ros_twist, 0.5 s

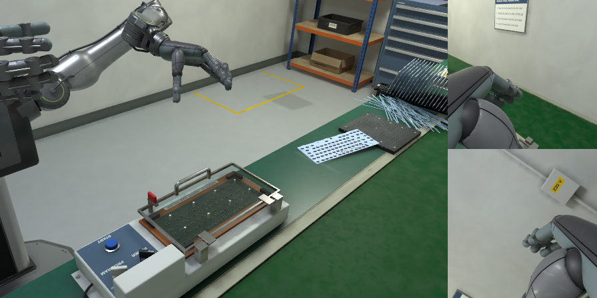R 695 54 610, 36 93 10, 93 -37 5, 114, tips 18 -13 147, 25 124 148, 5 125 149, -15 125 145, -33 123 122. L 552 480 379, 69 -21 -69, -51 -82 -26, 114, tips 18 13 147, 25 -124 148, 5 -125 149, -15 -125 145, -33 -123 122. Camera 1238 -140 767, -59 62 -52, 70 71 5

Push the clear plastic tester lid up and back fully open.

right_twist: {linear: {x: 0.000, y: 0.000, z: 0.000}, angular: {x: 0.00, y: 0.00, z: 0.00}}
right_gripper: {position: 0.114}
right_thumb: {thumb_x: 0.000, thumb_y: 0.000, thumb_z: 0.000}
right_index: {index_x: 0.000, index_y: 0.000, index_z: 0.000}
right_middle: {middle_x: 0.000, middle_y: 0.000, middle_z: 0.000}
right_ring: {ring_x: 0.000, ring_y: 0.000, ring_z: 0.000}
right_little: {little_x: 0.000, little_y: 0.000, little_z: 0.000}
left_twist: {linear: {x: 0.059, y: -0.071, z: -0.087}, angular: {x: 0.30, y: -0.12, z: -0.53}}
left_gripper: {position: 0.114}
left_thumb: {thumb_x: 0.000, thumb_y: 0.000, thumb_z: 0.000}
left_index: {index_x: 0.000, index_y: 0.000, index_z: 0.000}
left_middle: {middle_x: 0.000, middle_y: 0.000, middle_z: 0.000}
left_ring: {ring_x: 0.000, ring_y: 0.000, ring_z: 0.000}
left_little: {little_x: 0.000, little_y: 0.000, little_z: 0.000}
